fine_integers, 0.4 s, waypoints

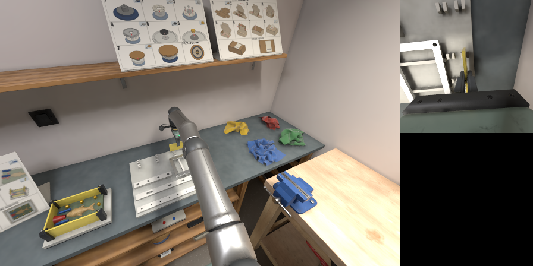R 773 -78 937, 1 0 -100, 100 -1 1, 5. Base. Camera 12 114 1604, 73 -33 -60, -41 -91 0
77335,-7831,93686,22239,22095,36,479,0,0,0

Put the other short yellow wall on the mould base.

75127,-3393,97535,23903,20274,38,0,1,53,1
